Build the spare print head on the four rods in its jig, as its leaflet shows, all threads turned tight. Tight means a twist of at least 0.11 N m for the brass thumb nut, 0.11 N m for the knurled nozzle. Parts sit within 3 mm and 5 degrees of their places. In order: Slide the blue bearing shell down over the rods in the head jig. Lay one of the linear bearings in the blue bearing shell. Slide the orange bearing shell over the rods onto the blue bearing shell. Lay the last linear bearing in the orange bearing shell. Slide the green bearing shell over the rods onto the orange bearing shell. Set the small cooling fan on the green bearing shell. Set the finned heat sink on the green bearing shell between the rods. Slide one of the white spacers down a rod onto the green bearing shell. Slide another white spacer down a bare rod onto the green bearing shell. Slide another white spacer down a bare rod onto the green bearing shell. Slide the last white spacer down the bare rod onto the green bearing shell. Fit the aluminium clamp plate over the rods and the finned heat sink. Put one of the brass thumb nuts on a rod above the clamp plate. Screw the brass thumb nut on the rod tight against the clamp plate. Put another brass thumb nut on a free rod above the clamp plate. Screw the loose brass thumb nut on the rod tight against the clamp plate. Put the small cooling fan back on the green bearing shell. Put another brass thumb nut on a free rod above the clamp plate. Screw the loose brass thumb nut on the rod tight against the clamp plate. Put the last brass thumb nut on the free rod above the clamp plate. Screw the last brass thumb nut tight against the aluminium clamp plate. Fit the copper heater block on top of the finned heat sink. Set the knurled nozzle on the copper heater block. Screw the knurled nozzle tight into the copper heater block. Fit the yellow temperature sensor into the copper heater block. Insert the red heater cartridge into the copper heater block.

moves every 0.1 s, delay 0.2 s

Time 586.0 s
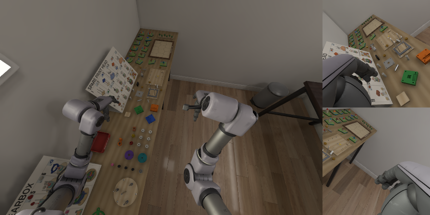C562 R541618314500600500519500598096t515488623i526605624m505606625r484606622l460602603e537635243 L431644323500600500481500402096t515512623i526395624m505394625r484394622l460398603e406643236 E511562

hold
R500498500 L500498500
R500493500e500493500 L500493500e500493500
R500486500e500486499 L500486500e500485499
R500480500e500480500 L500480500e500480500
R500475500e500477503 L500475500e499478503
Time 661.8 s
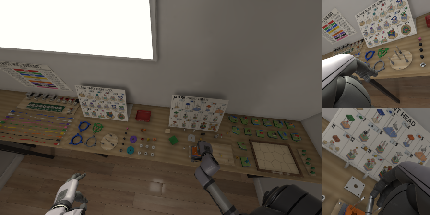C557 R565704299502600508523492597025t515527624i523571625m505562623r486580625l465578610e585638197 L404667246500600500546500411096t515512623i526395624m505394625r484394622l460398603e447643154 E472558

hold
Rr500503498l501498501
Rr499508499l499506498
Rr499508499l499506498
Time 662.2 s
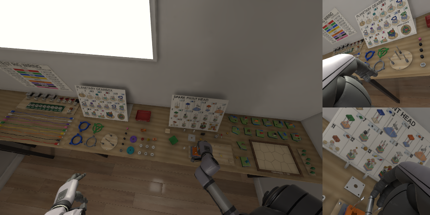C557 R565704299502600508523492597025t515527624i523571625m505562623r485590625l464586609e585638197 L404667246500600500546500411096t515512623i526395624m505394625r484394622l460398603e447643154 E472558

Rr499508499l499506498
Rr499508498
Rr499508498l500501500
Rr499508498l500501500
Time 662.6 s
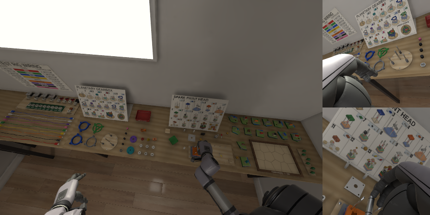C557 R565704299502600508523492597025t515527624i523571625m505562623r485599623l463591607e585638197 L404667246500600500546500411096t515512623i526395624m505394625r484394622l460398603e447643154 E472558

Rr499508498l500501500
Rr499508497l500502500
Rr499508497
hold
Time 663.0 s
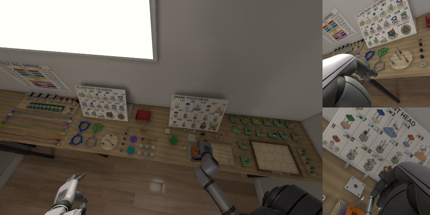C557 R565704299502600508523492597025t515527624i523571625m505562623r484609620l462592607e585638197 L404667246500600500546500411096t515512623i526395624m505394625r484394622l460398603e447643154 E472558

hold
R500506500
R501511500500501500500
R501514500
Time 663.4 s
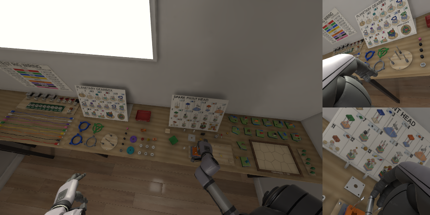C557 R565704299502600508523492597025t515527624i523571625m505562623r483617618l462594607e585638197 L404667246500600500546500411096t515512623i526395624m505394625r484394622l460398603e447643154 E472558

R500514500
R500515500
R500515500
R500514500
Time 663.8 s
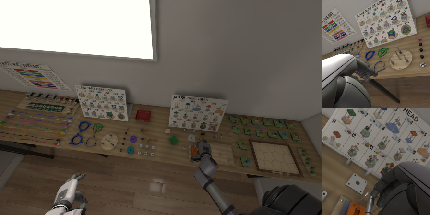C557 R565709299502600508524492597025t515527624i523571625m505562623r483617618l462594607e585639199 L404667246500600500546500411096t515512623i526395624m505394625r484394622l460398603e447643154 E472558

R500514500
R500514500
R500513500
R500510500
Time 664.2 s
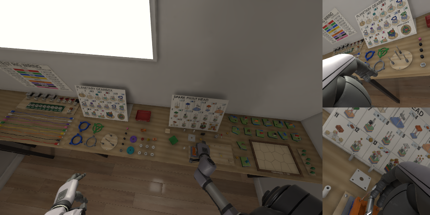C557 R565716299502600508524492597025t515527624i523571625m505562623r483617618l462594607e584640201 L404667246500600500546500411096t515512623i526395624m505394625r484394622l460398603e447643154 E472558

R500506500
hold
hold
hold
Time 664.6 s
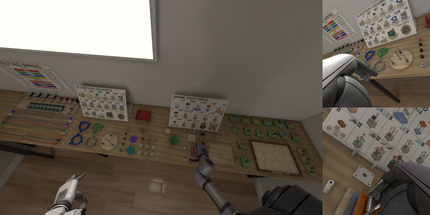C557 R565720299502600508524492597025t515527624i523571625m505562623r483617618l462594607e584640202 L404667246500600500546500411096t515512623i526395624m505394625r484394622l460398603e447643154 E472558

R501502500
R501503500500499501500
hold
hold
hold
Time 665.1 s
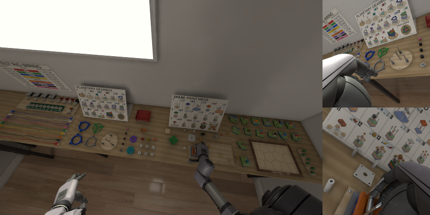C557 R565721299501600508524492597025t515527624i523571625m505562623r483617618l462594607e584641203 L404667246500600500546500411096t515512623i526395624m505394625r484394622l460398603e447643154 E472558

Rt499492500i500505500r499507496l499505498
Rt498488500
Rt498487500r499507496l499504498
Rt499490499i500503500r499507496l499504498
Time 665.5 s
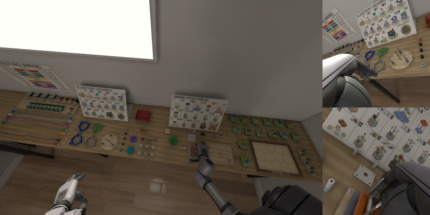C557 R565721299501600508524492597029t514524624i523573625m505562623r482621615l461597606e584640203 L404667246500600500546500411096t515512623i526395624m505394625r484394622l460398603e447643154 E472558

Rt500498500i500501500r499507496
Rt500502500i500499500r499507495
Rr499507495
Rt500502500r499506495
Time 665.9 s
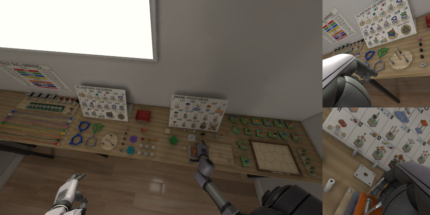C557 R565721299501600508524492597041t513513624i523576625m505562623r481630610l460602603e584640203 L404667246500600500546500411096t515512623i526395624m505394625r484394622l460398603e447643154 E472558

Rr499506495
Rr499506494
Rr499506494
hold
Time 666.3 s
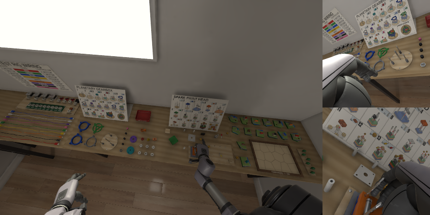C557 R565721299501600508524492597038t513516624i523575625m505562623r481639603l460602603e584640203 L404667246500600500546500411096t515512623i526395624m505394625r484394622l460398603e447643154 E472558

Rr500503497
R500498500
R500494500
R500487499
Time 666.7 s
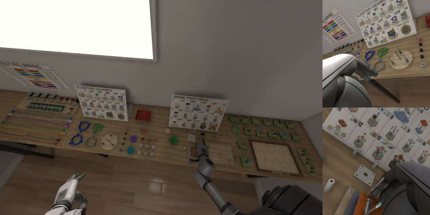C557 R565721299501600508524492597038t513516624i523575625m505562623r480644598l460602603e584640203 L404667246500600500546500411096t515512623i526395624m505394625r484394622l460398603e447643154 E472558

R500481500
R500476500
R500472500
R500473500
